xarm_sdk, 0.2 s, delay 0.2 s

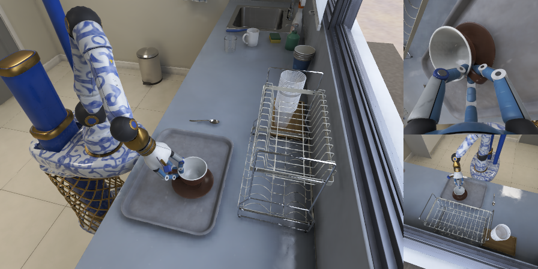R 440 -125 981, 46 19 -87, -82 -29 -50, 1, tips 0 -11 147, 7 5 145, -5 5 144. Camera 671 -597 1660, -20 68 -70, 97 26 -3
arm.set_servo_cartesian([440.4, -125.5, 980.7, -150.3, 1.4, -69.8])
arm.set_gripper_position(8)
arm.move_thumb(0.0, -10.6, 146.5)
arm.move_index(6.8, 5.2, 144.7)
arm.move_middle(-4.9, 4.7, 144.4)

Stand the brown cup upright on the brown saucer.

arm.set_servo_cartesian([438.7, -126.1, 963.1, -150.3, 1.4, -69.8])
arm.set_gripper_position(0)
arm.move_thumb(0.0, -3.6, 142.5)
arm.move_index(3.8, 0.2, 141.7)
arm.move_middle(-1.9, -0.3, 141.4)
